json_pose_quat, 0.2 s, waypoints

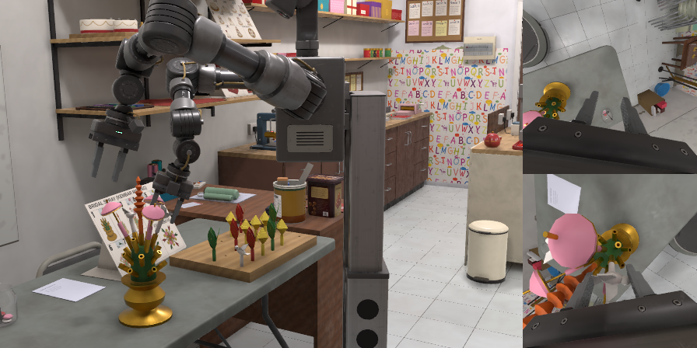R 477 27 311, 37 8 -92, -90 -19 -38, 57. L 534 344 496, 28 16 -95, 81 50 32, 41. Base. Camera 66 1759 769, 7 -98 -19, -100 -6 -2
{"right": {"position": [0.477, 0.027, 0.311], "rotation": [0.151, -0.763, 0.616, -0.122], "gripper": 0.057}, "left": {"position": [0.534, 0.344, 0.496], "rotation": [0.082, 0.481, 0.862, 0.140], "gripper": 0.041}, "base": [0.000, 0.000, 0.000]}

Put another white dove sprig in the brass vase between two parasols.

{"right": {"position": [0.480, 0.028, 0.302], "rotation": [0.148, -0.762, 0.620, -0.120], "gripper": 0.047}, "left": {"gripper": 0.042}, "base": [0.000, 0.000, 0.001]}
